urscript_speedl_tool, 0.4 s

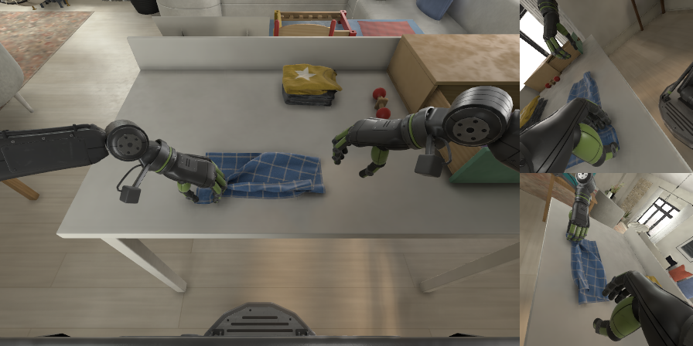R 197 414 322, -5 100 5, -79 -7 61, 42, tips 15 18 125, 21 75 125, 4 76 125, -13 76 122, -27 78 109. L -133 513 300, 1 100 1, -100 1 -7, 33, tips 15 -23 124, 21 -71 126, 4 -71 125, -13 -72 121, -28 -74 109. Base. Head 0 54. Camera 1378, 0 81 59, 100 0 0

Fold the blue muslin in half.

speedl(in_tool([0.000, 0.000, 0.000, 0.00, 0.00, 0.00]), a=5) # right
rq_move(142) # right
set_thumb([0.000, 0.000, 0.000]) # right
set_index([0.000, 0.000, 0.000]) # right
set_middle([0.000, 0.000, 0.000]) # right
set_ring([0.000, 0.000, 0.000]) # right
set_little([0.000, 0.000, 0.000]) # right
speedl(in_tool([0.002, 0.000, 0.002, 0.00, 0.00, 0.00]), a=5) # left
rq_move(209) # left
set_thumb([0.000, -0.012, 0.000]) # left
set_index([0.000, 0.021, 0.000]) # left
set_middle([0.002, 0.017, 0.000]) # left
set_ring([0.000, 0.014, 0.000]) # left
set_little([0.000, 0.017, 0.000]) # left
set_base([0.000, 0.000, 0.000])
set_head([0.00, 0.00])
